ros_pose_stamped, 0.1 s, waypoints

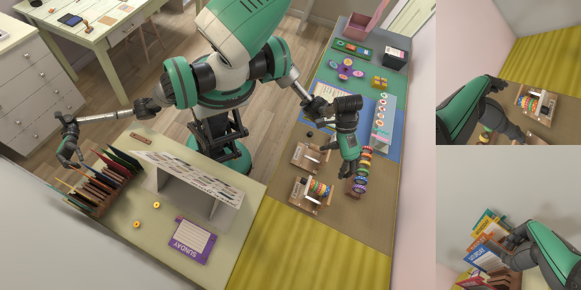R 125 -672 912, 84 54 -1, 54 -84 1, 10, tips 16 35 124, 21 60 125, 4 60 125, -12 60 121, -28 62 110. L 540 203 1055, 0 0 -100, -100 0 0, 96, tips 15 12 123, 21 -106 124, 4 -106 125, -13 -107 122, -28 -104 102. Base. Camera 673 -336 1739, -44 23 -87, 39 92 5
right_pose: {position: {x: 0.1255, y: -0.6723, z: 0.9125}, orientation: {x: -0.681, y: -0.206, z: -0.675, w: 0.194}}
right_gripper: {position: 0.0101}
right_thumb: {thumb_x: 0.0156, thumb_y: 0.0347, thumb_z: 0.1238}
right_index: {index_x: 0.0212, index_y: 0.0600, index_z: 0.1252}
right_middle: {middle_x: 0.0044, middle_y: 0.0596, middle_z: 0.1248}
right_ring: {ring_x: -0.0125, ring_y: 0.0598, ring_z: 0.1213}
right_little: {little_x: -0.0278, little_y: 0.0618, little_z: 0.1095}
left_pose: {position: {x: 0.5401, y: 0.2033, z: 1.0549}, orientation: {x: -0.707, y: 0.707, z: 0.001, w: 0.000}}
left_gripper: {position: 0.0960}
left_thumb: {thumb_x: 0.0150, thumb_y: 0.0120, thumb_z: 0.1231}
left_index: {index_x: 0.0211, index_y: -0.1057, index_z: 0.1242}
left_middle: {middle_x: 0.0039, middle_y: -0.1062, middle_z: 0.1253}
left_ring: {ring_x: -0.0126, ring_y: -0.1069, ring_z: 0.1215}
left_little: {little_x: -0.0282, little_y: -0.1044, little_z: 0.1022}
base: {forward: 0.0000, left: 0.0000, turn_left: 0.000}

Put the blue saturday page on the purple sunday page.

right_pose: {position: {x: 0.1393, y: -0.6588, z: 0.9112}, orientation: {x: -0.681, y: -0.209, z: -0.674, w: 0.198}}
right_gripper: {position: 0.0097}
right_thumb: {thumb_x: 0.0155, thumb_y: 0.0345, thumb_z: 0.1239}
right_index: {index_x: 0.0212, index_y: 0.0600, index_z: 0.1261}
right_middle: {middle_x: 0.0043, middle_y: 0.0597, middle_z: 0.1248}
right_ring: {ring_x: -0.0125, ring_y: 0.0585, ring_z: 0.1213}
right_little: {little_x: -0.0277, little_y: 0.0619, little_z: 0.1095}
left_pose: {position: {x: 0.5404, y: 0.2032, z: 1.0545}, orientation: {x: -0.707, y: 0.707, z: 0.000, w: 0.000}}
base: {forward: 0.0003, left: 0.0000, turn_left: 0.000}
